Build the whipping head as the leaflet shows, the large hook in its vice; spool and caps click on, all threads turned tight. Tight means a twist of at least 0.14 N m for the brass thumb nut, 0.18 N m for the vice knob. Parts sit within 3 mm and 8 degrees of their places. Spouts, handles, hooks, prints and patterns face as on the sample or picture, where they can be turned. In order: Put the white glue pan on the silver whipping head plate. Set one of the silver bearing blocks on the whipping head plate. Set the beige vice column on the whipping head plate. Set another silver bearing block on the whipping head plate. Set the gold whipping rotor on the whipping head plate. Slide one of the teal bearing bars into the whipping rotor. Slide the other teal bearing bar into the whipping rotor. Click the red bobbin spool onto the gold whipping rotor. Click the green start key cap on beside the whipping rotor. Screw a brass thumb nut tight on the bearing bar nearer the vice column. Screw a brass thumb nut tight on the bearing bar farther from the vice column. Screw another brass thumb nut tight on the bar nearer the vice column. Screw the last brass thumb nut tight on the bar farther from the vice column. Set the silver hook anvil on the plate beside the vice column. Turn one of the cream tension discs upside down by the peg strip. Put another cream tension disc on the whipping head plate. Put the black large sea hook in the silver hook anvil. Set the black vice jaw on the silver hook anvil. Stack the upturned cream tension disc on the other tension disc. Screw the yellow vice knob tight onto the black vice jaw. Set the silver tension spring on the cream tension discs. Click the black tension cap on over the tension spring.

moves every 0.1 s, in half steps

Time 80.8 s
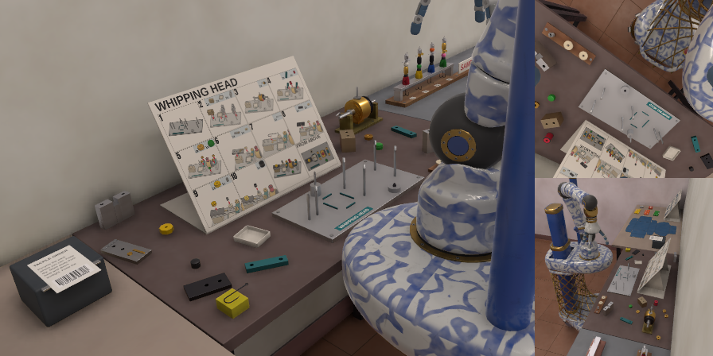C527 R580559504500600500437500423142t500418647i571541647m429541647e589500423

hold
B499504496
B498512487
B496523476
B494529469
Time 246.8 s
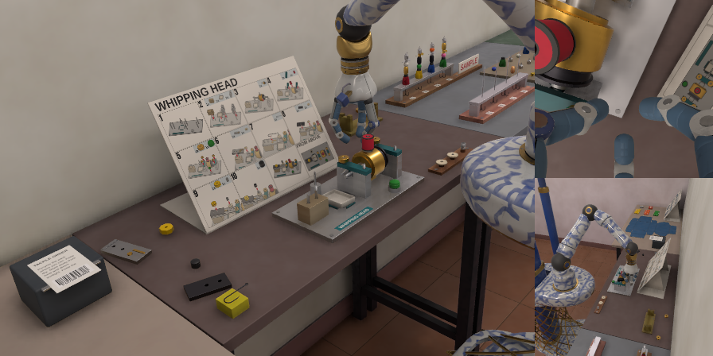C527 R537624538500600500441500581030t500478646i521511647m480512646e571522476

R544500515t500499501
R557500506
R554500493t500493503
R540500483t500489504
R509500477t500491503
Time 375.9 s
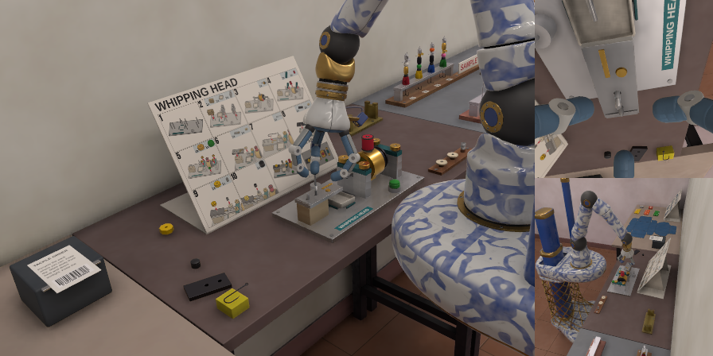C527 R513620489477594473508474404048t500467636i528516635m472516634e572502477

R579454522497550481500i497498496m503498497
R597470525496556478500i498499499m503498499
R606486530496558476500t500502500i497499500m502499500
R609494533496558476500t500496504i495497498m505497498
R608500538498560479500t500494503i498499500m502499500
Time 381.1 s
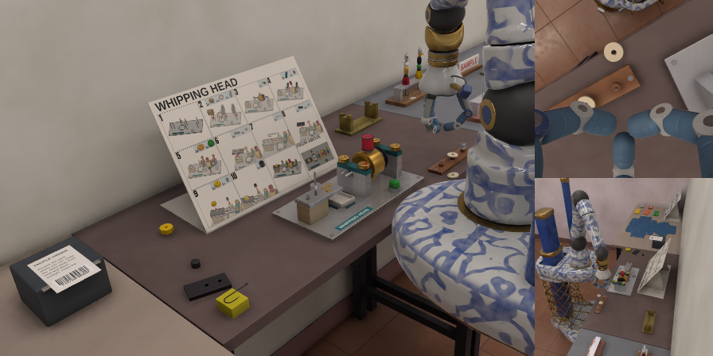C527 R580621531500600500404500527008t500486633i510506633m491505633e584500475

Rt500505500i496498500m504498500
Rt500505500i496497500m505497500
Rt500505500i496497500
R501502502500502500500t500497500i505503500m495503500
R510508509500506500500t500490500i510506499m490506499
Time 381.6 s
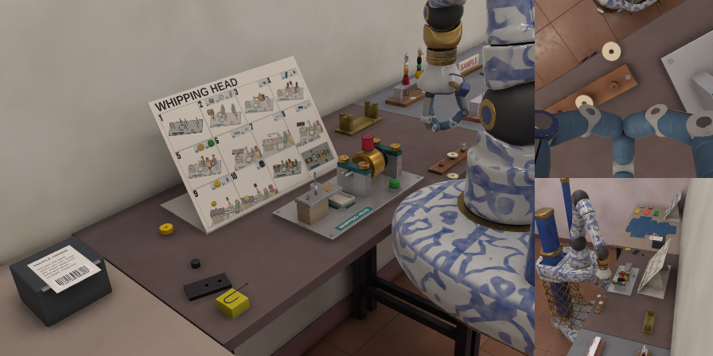C527 R580621531500600500404500528004t500489633i509505633m492505633e584500474

R522520517500512500500t500485501i514508499m485509499
R532536526500518500500t500487500i512507500
R536548529500524500500m492505500
R537552531500524500500
R532550526502522501500
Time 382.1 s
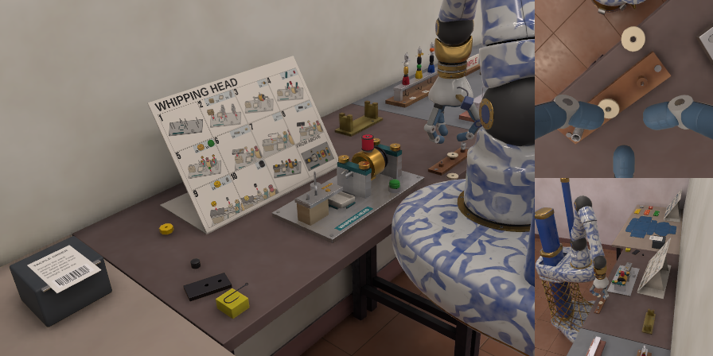C527 R588632538500600499410500544036t500474633i522513633m478513633e585505486

R522540519502516501500
R514526510502512501500
R507512504
R502504501
hold
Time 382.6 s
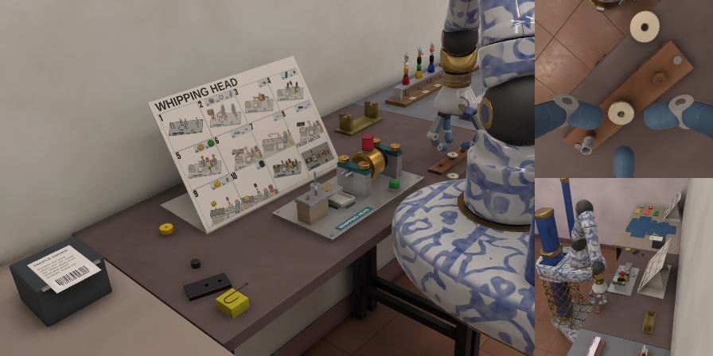C527 R591637540500600500414499551036t500474633i523513633m477513633e586508492

hold
R503512503
R505526504
R503530503
R502524501
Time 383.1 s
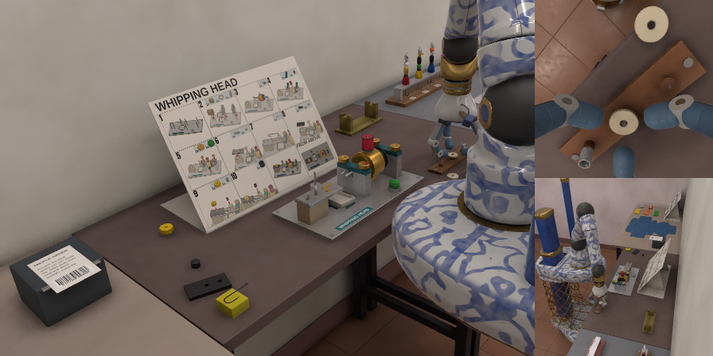C527 R592642541500600500414500551036t500474633i523513633m477513633e586510496

R500514500
hold
hold
Rt500504500i497499500m503498500
Rt500506500i495498500m505497500
Ri495497500
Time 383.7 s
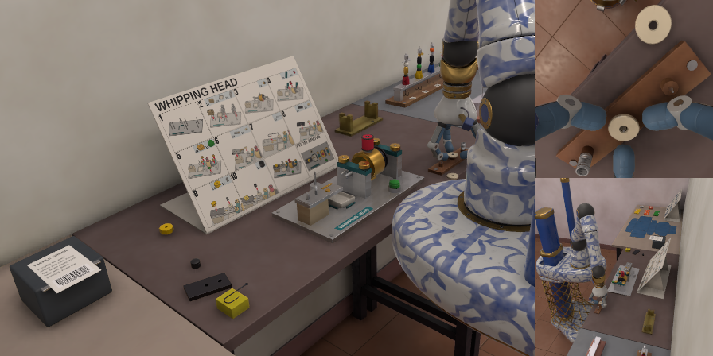C527 R592643541500600500414500551031t500477633i521512633m480512633e586511497

Rt500504500i496497500m505497500
Rt500503500i496497500m505497500
Rt500503500i495497500m505497500
Rt500504500i495497500m505497500
Rt500500499i499499499m501499499
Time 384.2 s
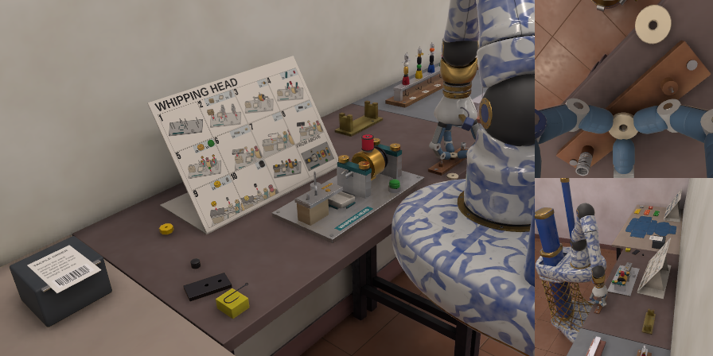C527 R592643541500600500414500551019t500482633i515509634m485508634e586511497

Rt500502498i496498497m504498497
Rt500503497i495497496m505497496
Ri496498497
hold
hold
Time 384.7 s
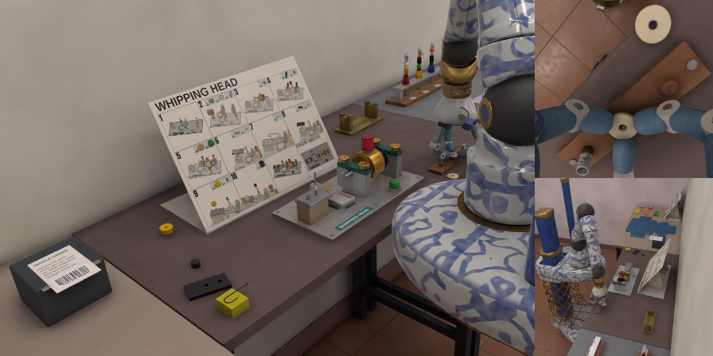C527 R592643541500600500414500551018t500482632i515509632m486508633e586511497

R500488500
R500474500
R501456498500498500500
R500442500500496500500
R495426496498494499500
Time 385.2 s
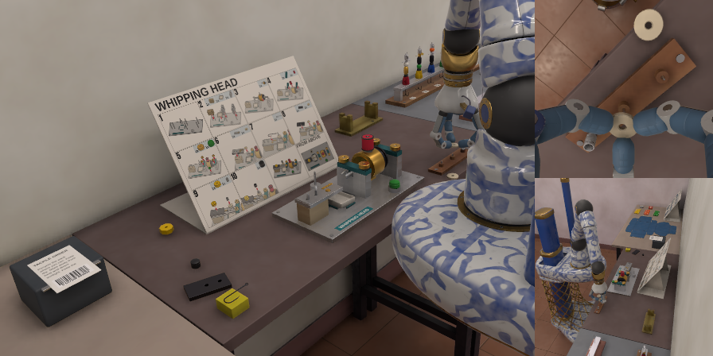C527 R592635541500600501413499549018t500482632i514509632m486508633e586507491

R485414494498494499500
R466410486500494500500
R448418479500494500500i497496498
R427438471498494499500
R412460467498492499500
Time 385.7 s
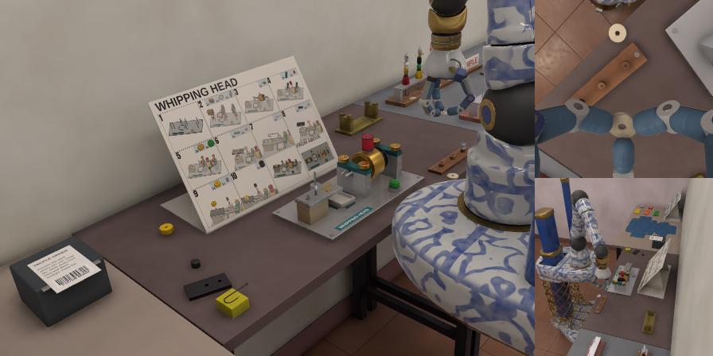C527 R581614536500600500410500545018t500482632i514508632m486508632e584500473

R400480464500492500500
R398494463500492500500
R398500463499494502500
R398500463499494502500
R399500461499492502500
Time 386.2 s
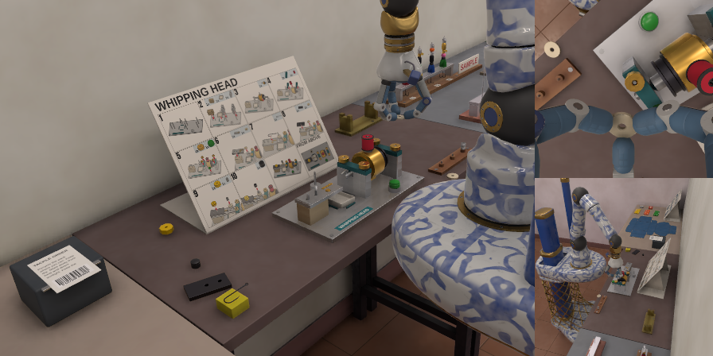C527 R555611527500600501408500539018t500482632i514508632m486508632e580498467

R398500463499492502500
R398500463499492502500
R399502461499494502500
R399506461499494502500
R400512464499492502500
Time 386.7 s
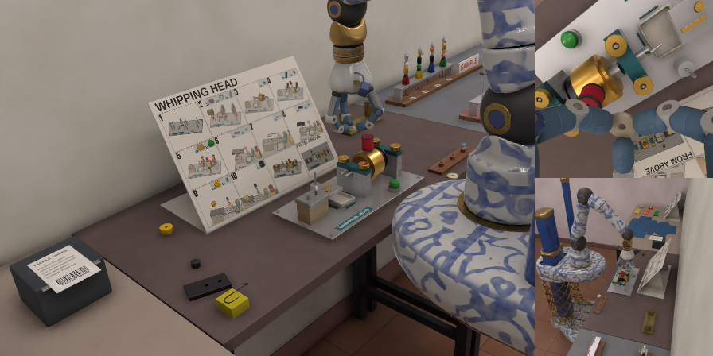C527 R529612516500600501406500533018t500482632i514508632m486508632e573500468

R409528468499492502500
R423544472499494502500i498496498m504498497
R447554481499496502500
R468554487499496502500
R487544494499496502500
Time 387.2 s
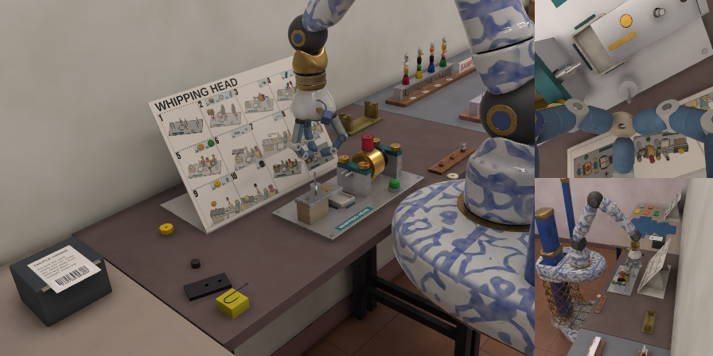C527 R511623510500600500404500528018t500481633i515508632m486508632e561505476

R494532498
R500518500
hold
hold
hold
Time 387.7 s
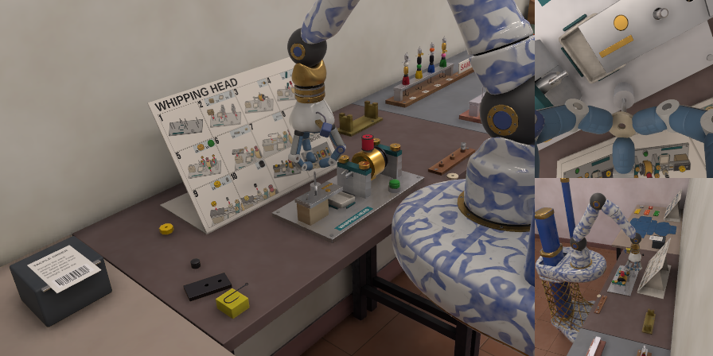C527 R511628510500600500404500527018t500481633i515508632m486508632e559506478

R500502500
R498506499
R498510499502500501500
R498510501
R498510499
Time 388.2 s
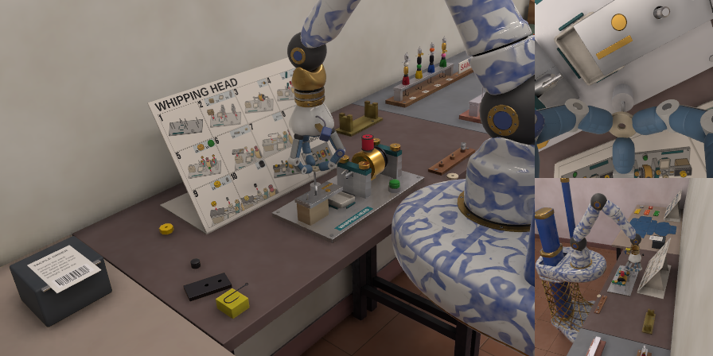C527 R510630510500600501404499527018t500481633i515508632m486508632e558507478

R498510499
R500510500
R502510501m503498498
R500508500
R500504500
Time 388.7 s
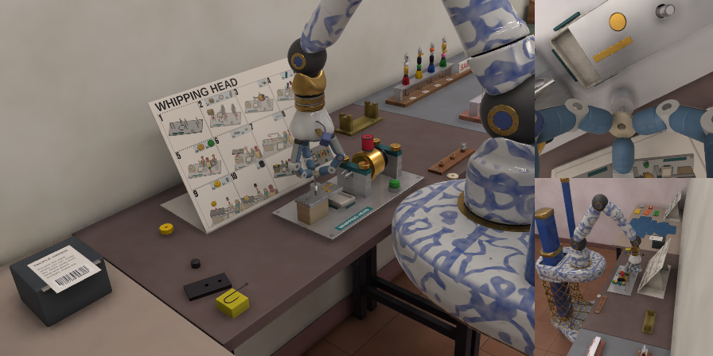C527 R510632510500600501404499527018t500481633i515508632m486507632e556508479

hold
R500500500
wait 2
R500508500
R500518500
R500524500
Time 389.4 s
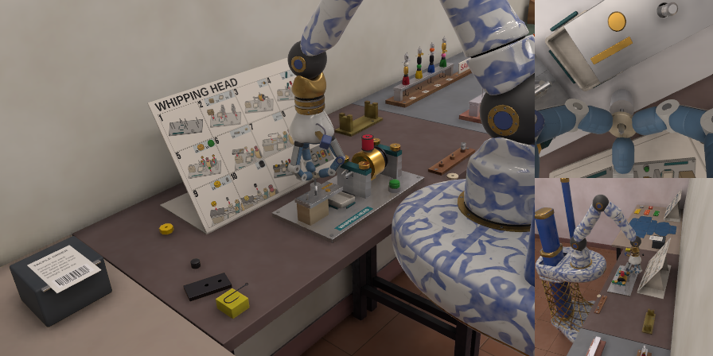C527 R510634510499600501404499527018t500481633i515508632m486507632e555509480

R500522500
R500518500
R500514500
hold
hold
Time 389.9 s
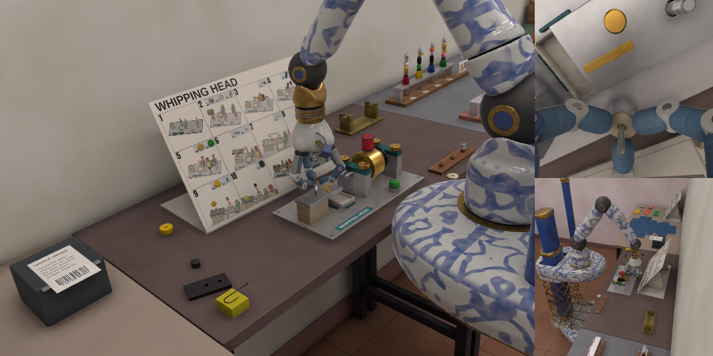C527 R510638510500600501404499527018t500481632i515508632m486507632e553511482

hold
Rt500503498i498497499m502498498
Rt500501499i499499499m501499499
Rt500499500i501500500m499500500
Ri501501500m499501500
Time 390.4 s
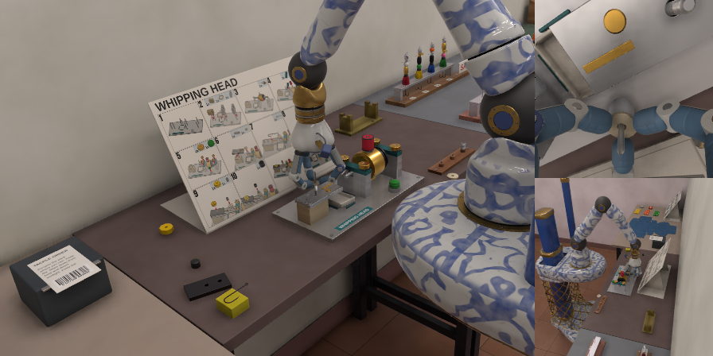C527 R510638510500600501404499527018t500481632i515508632m486507632e553511482

Rt500498500i502501500m498501500
Rt500497500i502502500m497502500
Rt500495500i504502500m495503500
Rt500494500i504503500m495503500
hold
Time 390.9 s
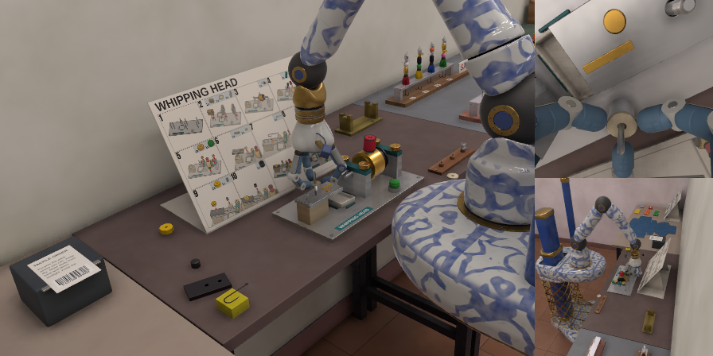C527 R510638510500600501404499527028t500476632i519510632m481510632e553511482

Rt500497500
Rm499501500
hold
hold
Rt500501500
hold
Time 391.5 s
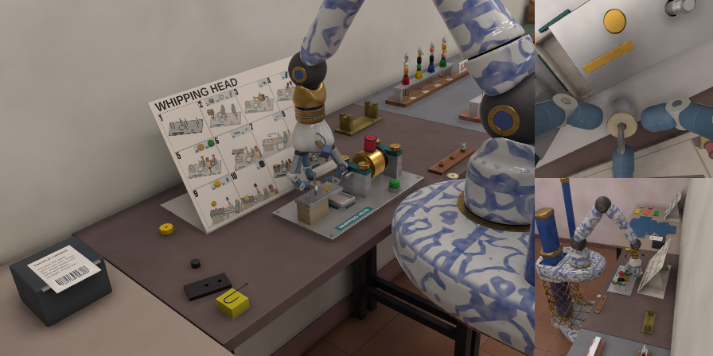C527 R510638510500600501404499527033t500474632i520512632m479512632e553511482

Rt500501501
Rt500501501
hold
Rt500501500
hold
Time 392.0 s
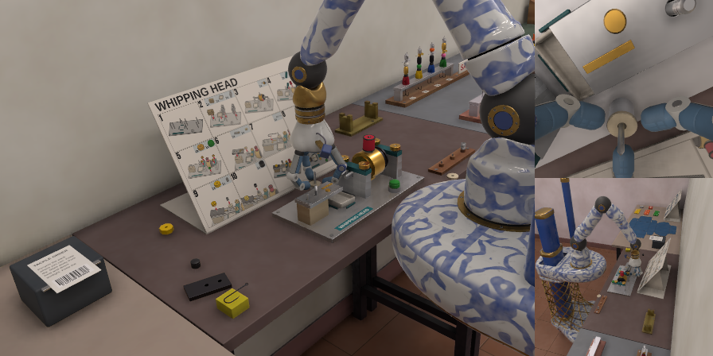C527 R510638510500600501404499527032t500475633i520512632m479512632e553511482

R500494500502498501500t500504499i498499500m502499500
R501478498502496501500t500503499i497499499m503499499
R498458491501492498500t500504498i496497498m505498498
R490440476501484496500i496497498m504498498
R479434455504476495500t500499500i501500501m499501501
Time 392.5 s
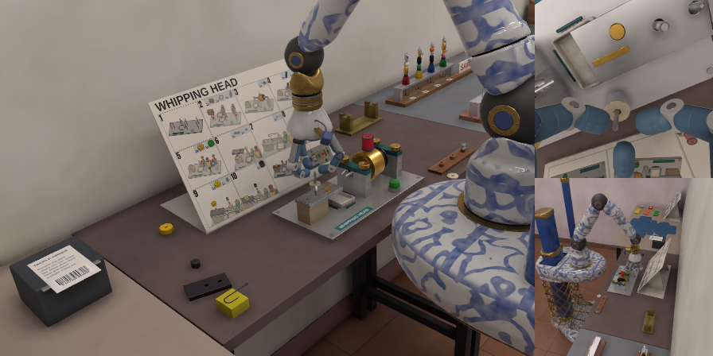C527 R509629506501600502402500518023t500479631i516509631m484510630e556507478

R468446429504472493500t500499501m498501502
R460464412504472493500
R455482402504470493500i501501501
R453492400502470492500
R454498398502472492500
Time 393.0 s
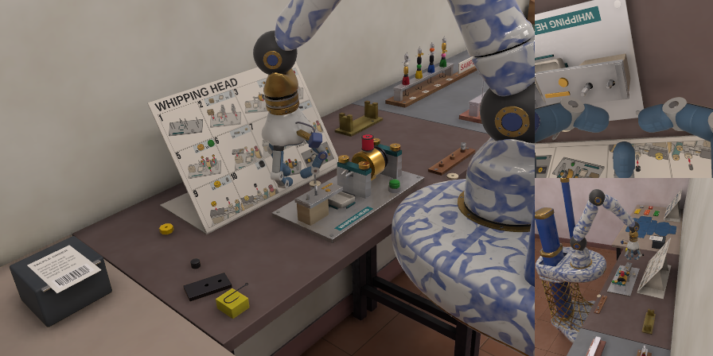C527 R498622483506600507401507492027t500478632i519511633m482511632e555504467

R454500398502472492500
R454500398500470492500
R454500398500470492500
R455500400500470492500
R456500398500472492500
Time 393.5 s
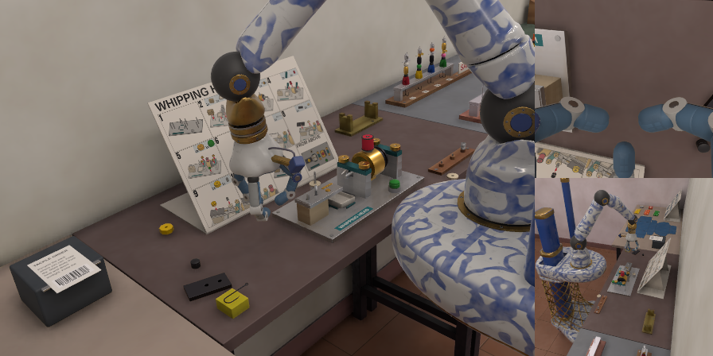C527 R487622456511599511407515466027t500478632i519511633m482511632e545509460

R454502398500472492500
R453506400500470492500
R455514400501470490500
R457526407499472489500
R465544426498474491500
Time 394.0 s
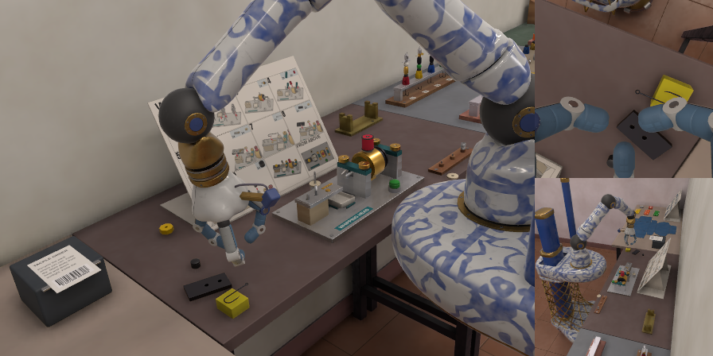C527 R475626431517597515421523444027t500478632i519511633m482511632e529519451

R477552450499478496500
R489548472499484498500
R495536488499490498500
R499520498
hold
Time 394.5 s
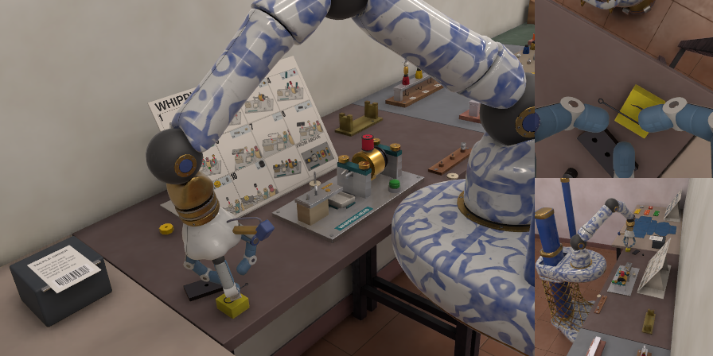C527 R473635426519597517428525436027t500478632i519511633m482511632e521528447

hold
hold
R500512500500496500500
R502526499500492500500
R503530497500492500500
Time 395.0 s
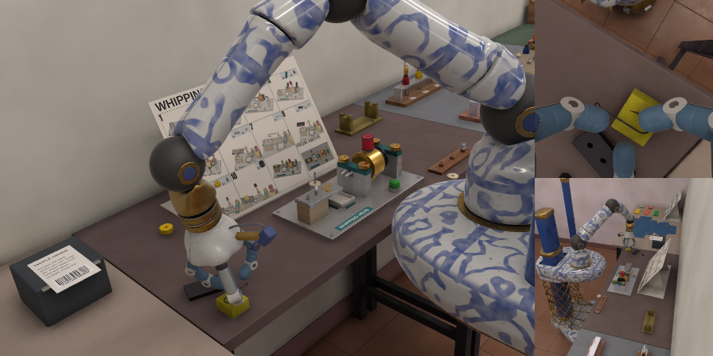C527 R473639425518597517430525433027t500478632i519511633m482511632e520529447

R501524498
R500514500500498500500
R500506500
hold
hold
Rt500505500i496498500m504498500
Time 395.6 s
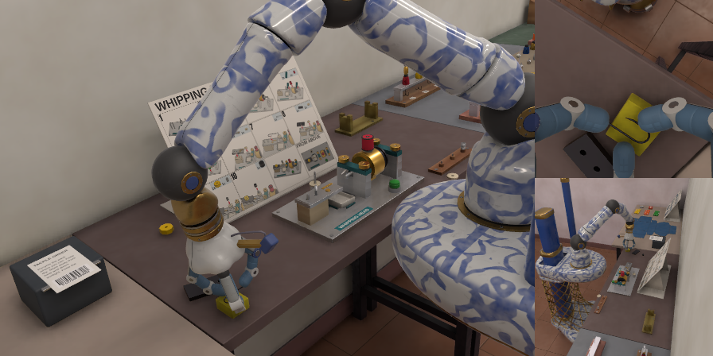C527 R473641425518597517431525432026t500478632i518510632m482511632e519531447

hold
Rt500505500i496498500m504498500
Rt500504500i496498500m504498500
Ri500500501m500500501
Rt500503500i500501500m500501500
